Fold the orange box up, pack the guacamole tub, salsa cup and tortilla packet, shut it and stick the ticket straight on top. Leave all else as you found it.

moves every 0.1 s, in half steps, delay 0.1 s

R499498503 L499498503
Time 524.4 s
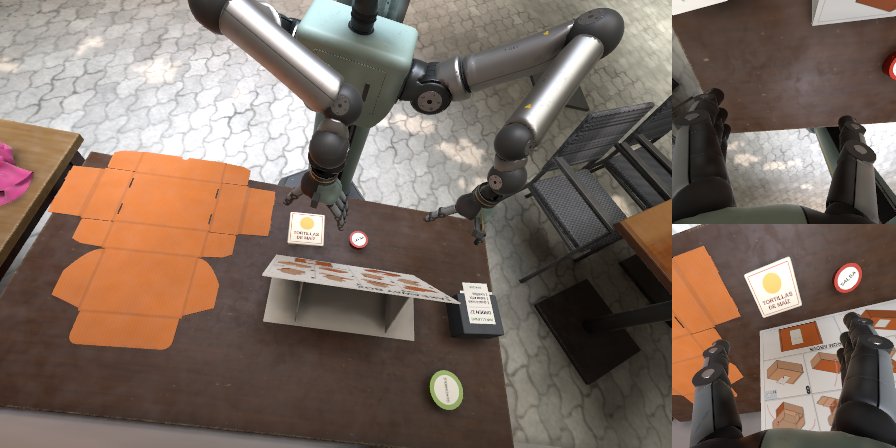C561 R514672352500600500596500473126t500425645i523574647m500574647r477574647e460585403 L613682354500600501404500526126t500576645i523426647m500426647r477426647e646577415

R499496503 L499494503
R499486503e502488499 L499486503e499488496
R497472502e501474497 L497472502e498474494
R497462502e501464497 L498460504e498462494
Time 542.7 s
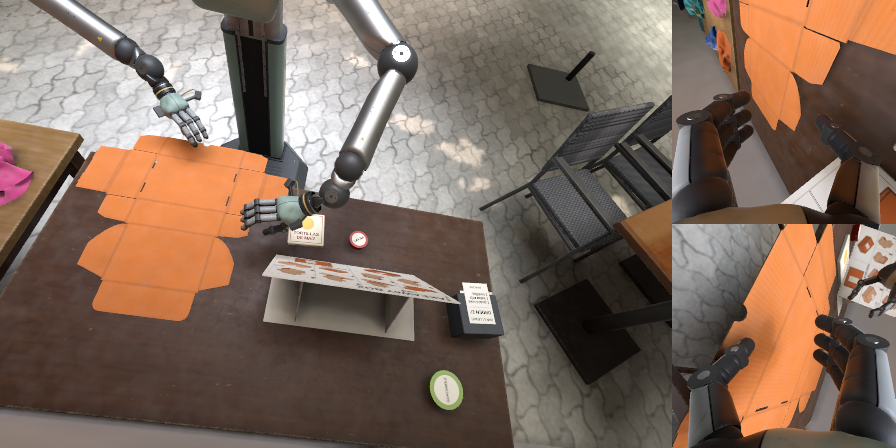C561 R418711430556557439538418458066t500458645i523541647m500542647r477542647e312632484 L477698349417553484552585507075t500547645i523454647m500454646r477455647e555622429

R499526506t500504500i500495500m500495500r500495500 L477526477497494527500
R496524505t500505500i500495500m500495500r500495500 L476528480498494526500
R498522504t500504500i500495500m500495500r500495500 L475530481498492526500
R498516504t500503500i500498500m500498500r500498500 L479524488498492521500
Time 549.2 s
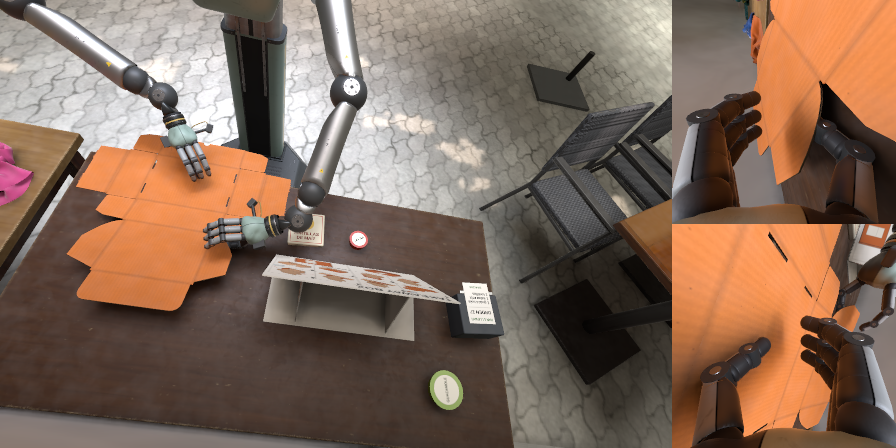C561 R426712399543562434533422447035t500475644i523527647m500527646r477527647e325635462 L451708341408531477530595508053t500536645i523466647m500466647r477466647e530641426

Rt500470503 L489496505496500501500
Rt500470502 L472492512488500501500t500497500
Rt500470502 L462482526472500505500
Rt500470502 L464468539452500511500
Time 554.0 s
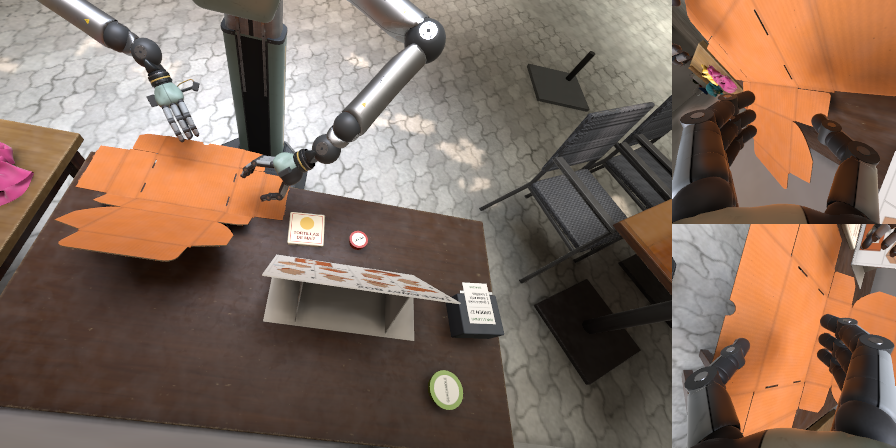C561 R414701431544569443525429434081t500450645i523549647m500549647r477549647e309624485 L471697387429569488561552440065t500542645i523459647m500459647r477459647e570608440

R488524542505502497500 L416520533507508447500e401466403
R491532536506502498500 L412524517507508447500
R497540527508502497500 L410528506507508447500
R500546517508502497500 L409530502507506447500
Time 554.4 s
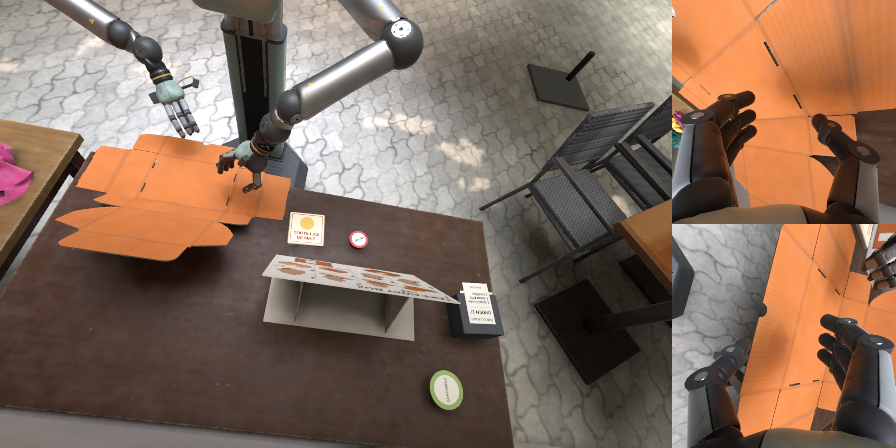C561 R412708438545571446522432430081t500450645i523549647m500549647r477549647e308627489 L453703391461592495573528438065t500542645i523459647m500459647r477459647e543602419

R502546511506502498500 L412528500508506448500
R503544501505502497500 L416528502508506451500
R505540489505502497500 L425530503504504456500e308524489
R505530475506502498500 L453538503502502474500
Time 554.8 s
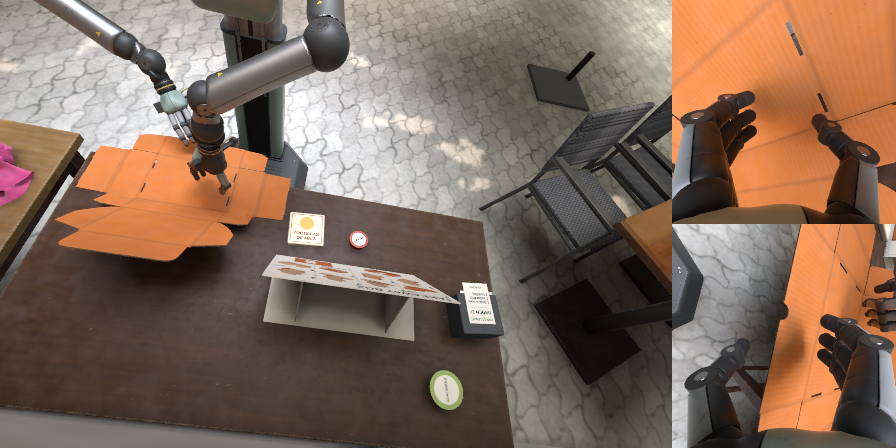C561 R412719438546572448520435427081t500450645i523549647m500549647r477549647e311631486 L436710390497600500576503435065t500542645i523459647m500459647r477459647e501603410

R507520461508502497500 L481544501
R510508452508502497500e512490458 L499542498
R507500454507502500500 L502530499
R501498473504502499500 L501516502
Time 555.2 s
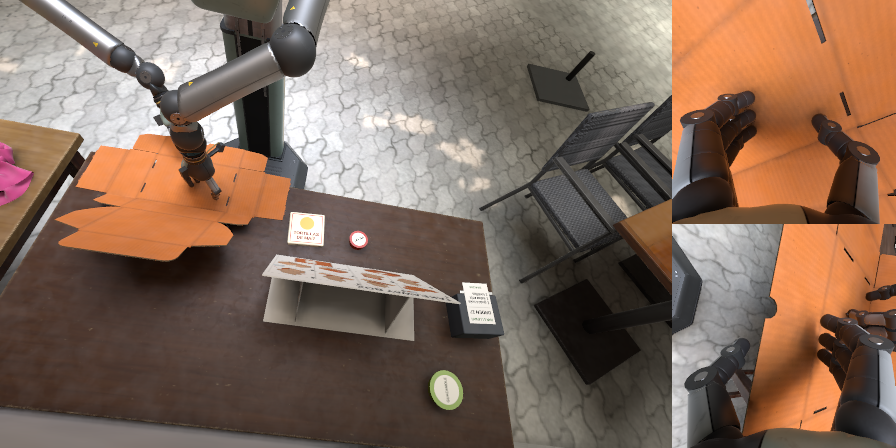C561 R414721429546574451517439423081t500450645i523549647m500549647r477549647e313630478 L433718390500600501576501435066t500542645i523459646m500459647r477459647e493608411

hold
hold
R502498499
hold
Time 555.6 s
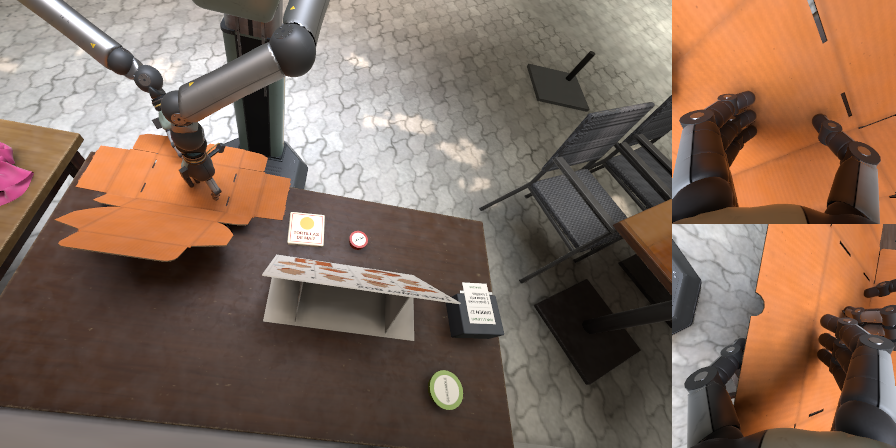C561 R413721428547574452516439422081t500450645i523549647m500549647r477549647e313630478 L433718390500600501576500435066t500543644i523460646m500460646r477460646e493608411

L501514502t500500501
L501516502m500499500
Li500499501
hold
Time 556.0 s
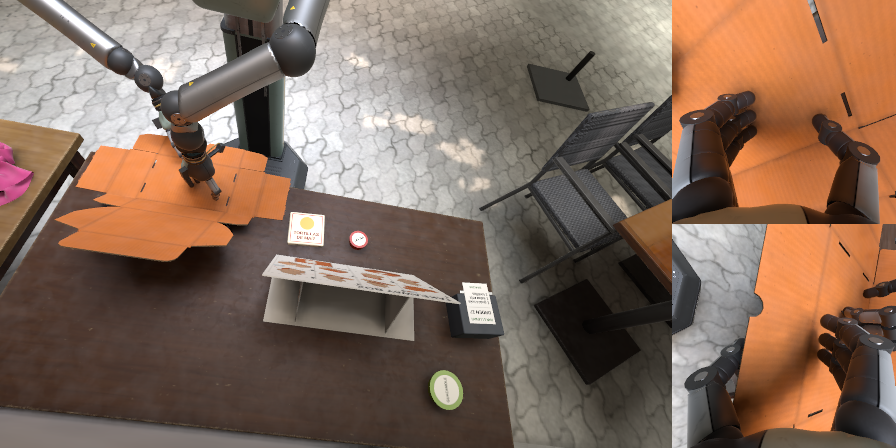C561 R413721428547574452517439422081t500450645i523549647m500549647r477549647e313630478 L433718390500600500576500435066t500543645i523460646m500460646r477460646e493608411

Lm500498501
Li500498501r500498501
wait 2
R506472488501500502500t500499500i500501500m500501500r500501500
R511446478505502504500
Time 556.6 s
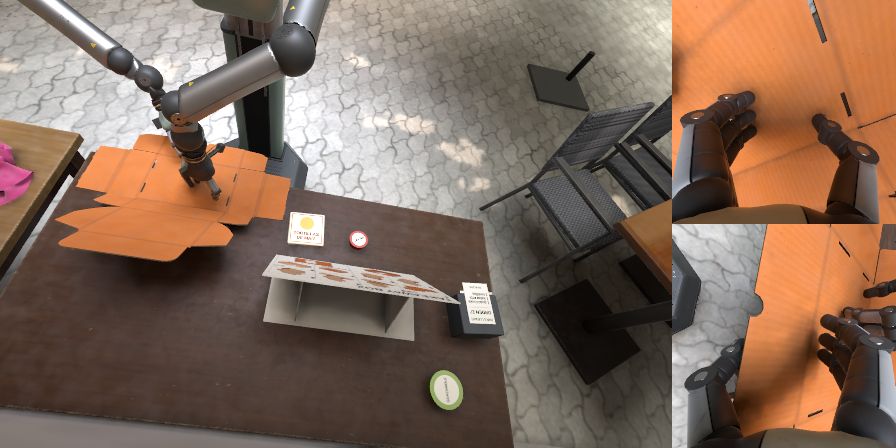C561 R413721428546574452517439422081t500450645i523549647m500549647r477549647e313629477 L433717390500600501576500435066t500543645i523459647m500459647r477459647e493608411

R510444476512508506500t500496500i500504500m500504500r500505500 Lr500498500
R507450478516512509500t500499500i500501500m500501500r500502500 Lm500497500
R505452475521512512500t500498500i500504500m500504500r500504500e524456430
R497454468523514516500t500501501i500501500m500501500r500501500e539450415
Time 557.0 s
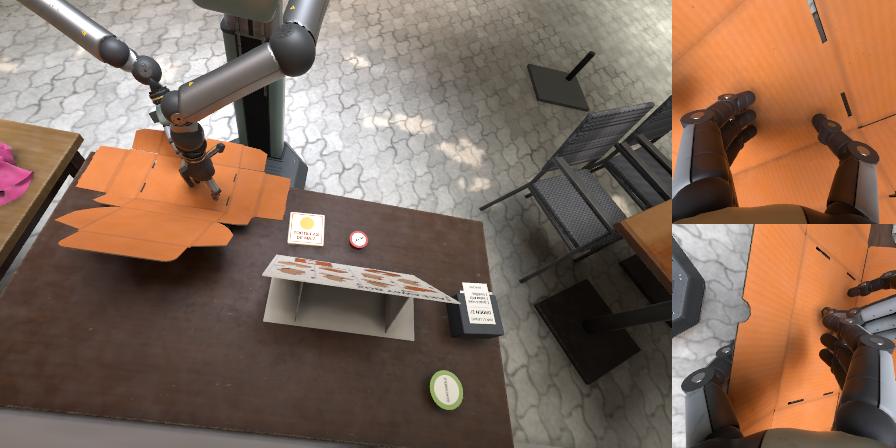C561 R415710424540581456515447416089t500444645i523551647m500551647r477552647e316622468 L433717390500600501576500435066t500543645i523459647m500460647r477459647e493608411

R492456460524516517500t500499501i500505500m500505500r500504500e546448412 Li500497500
R488464455526518516500t500502501i500502500m500502500r500501500e553448418
R482472449527518518500t500499500i500504500m500504500r500504500 Li500498501
R479478449528518520500t500502500i500501500m500502500r500502500 Li500498501m500498501
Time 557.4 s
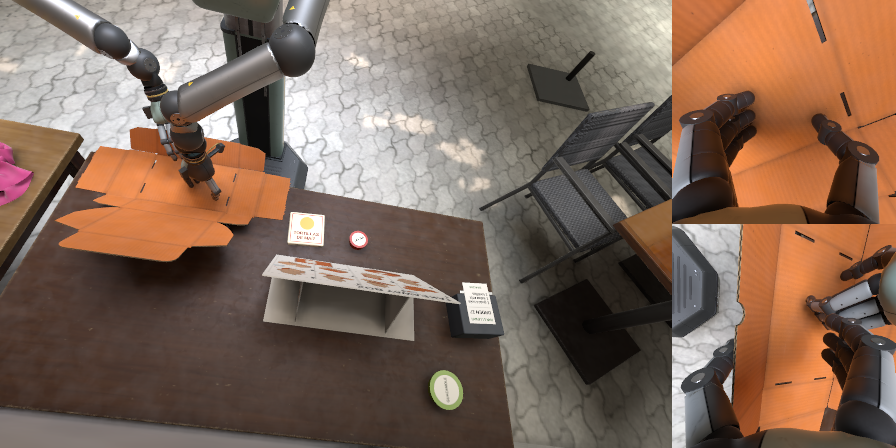C561 R412702416526591468509464407096t500441645i523554647m500554647r477554647e325612452 L433717389500600500576500436066t500542645i523459646m500459646r477459646e493608411

R475486449528518520500t500498500i500504500m500505500r500505500
R473494453528518520500t500501501i500502500m500502500r500502500
R470500460528518520500t500498501i500505500m500504500r500504500 L503518505
R470508470527516518500t500502501i500502500m500501500r500501500 Lm500499501
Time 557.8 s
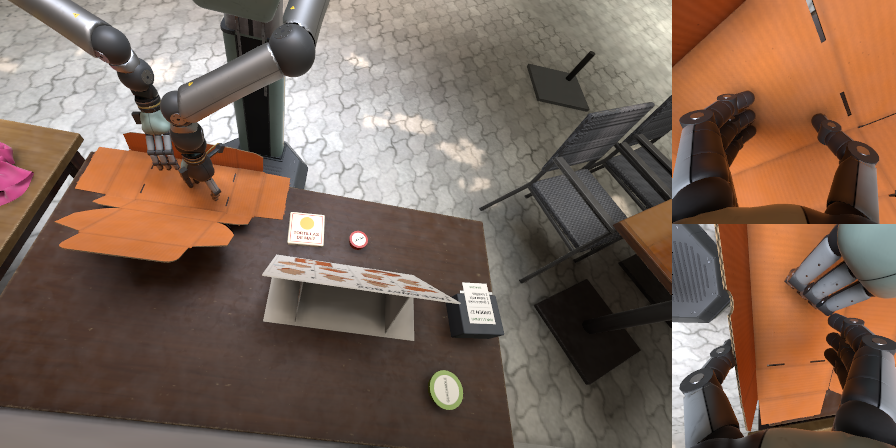C561 R406701406511598485500485401104t500437644i523558647m500558647r477558647e336606442 L433717389500600500577500436066t500542645i523459647m500459647r477459647e493608411

R474530494522514514500t500499501i500504500m500504500r500504500
R478550518516512513500t500496500i500507500m500507500r500507500 Lt500501500
R488552525510506508500t500491500i500510500m500510500r500510500 Lr500501500
R497544524t500493500i500511499m500508500r500511499e504518499
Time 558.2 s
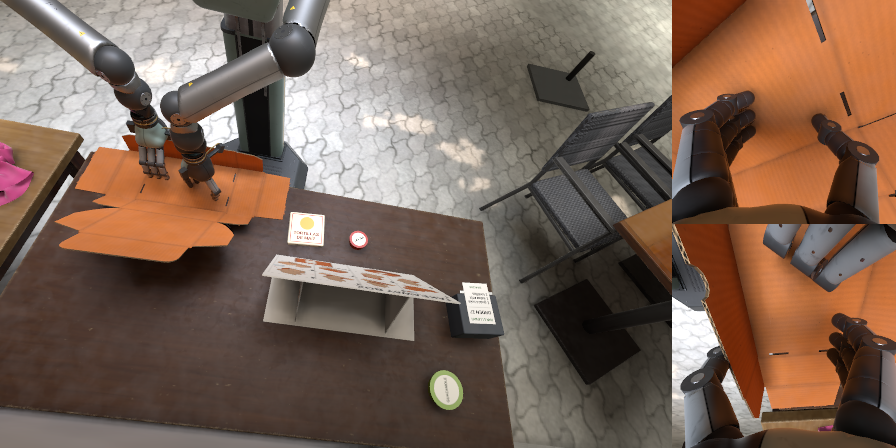C561 R401708407500600500491500400115t500431644i523565647m500564647r477564647e341610438 L433717389500600500577500436066t500542645i523459647m500459647r477458647e493608411

R502536520t500496501m500507500 Lt500501501m500499500
R502530518t500502503i500504500m500505500r500504500
R503528515t500505503 Lt500501501
R501526509t500507503
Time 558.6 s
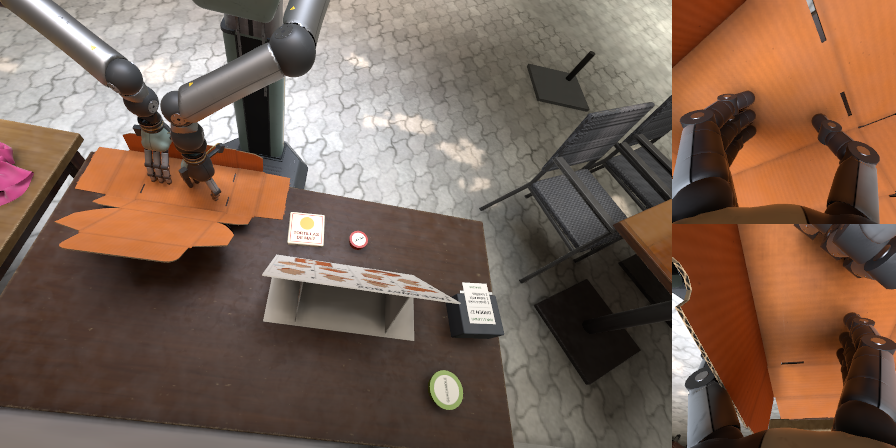C561 R401715412500600500491500400126t500424645i523574646m500574647r477574646e341613439 L433717389500600500577500436066t500543645i523459647m500459647r477459647e493608411

R502518503t500506503
Rt500504502m500499500
hold
Rt500501500i500498500 Lt500501500
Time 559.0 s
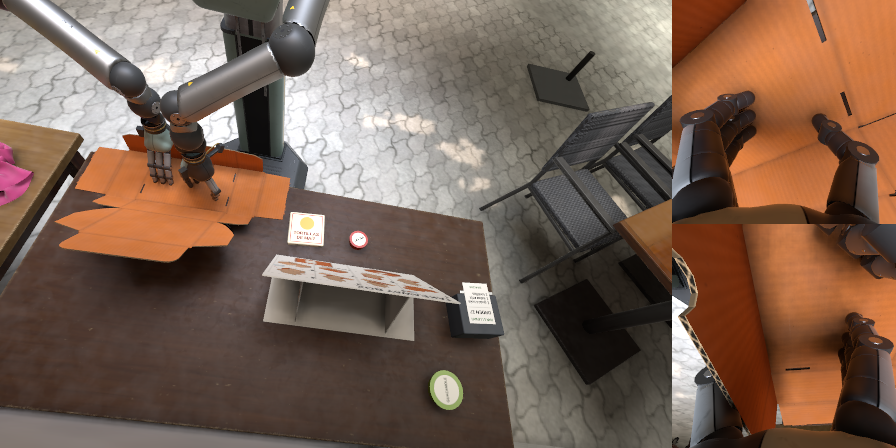C561 R401717412500600499491499400126t500430647i523575646m500575646r477575646e341614439 L433717389500600500577500436066t500543645i523459647m500459647r477459647e493608411

Rt500499499
R500512500t500498499m500498500r500498500
R501516502t500497499i500498501m500498501 Li500497501
R501516502
